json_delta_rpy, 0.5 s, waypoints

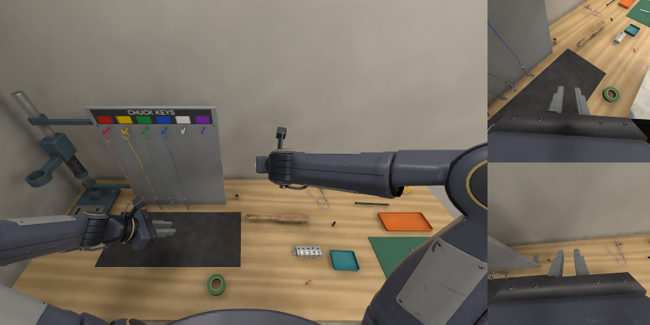R 552 -93 313, 74 -1 -67, -1 -100 0, 20. L 390 240 178, 40 -57 -72, -82 -57 0, 20. Base. Head 0 44. Camera 56 -1 791, 72 0 -69, 0 -100 0

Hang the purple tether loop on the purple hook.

{"right": {"position": {"x": -0.7, "y": 1.9, "z": 0.5}, "rotation": {"roll": -0.1, "pitch": 0.0, "yaw": 0.0}}, "left": {"position": {"x": -0.6, "y": 1.7, "z": -0.2}, "rotation": {"roll": -0.1, "pitch": 0.0, "yaw": 0.0}}, "base": {"forward": 5.1, "left": -14.4, "turn_left": 0.0}, "head": {"pan": 0.1, "tilt": -0.1}}
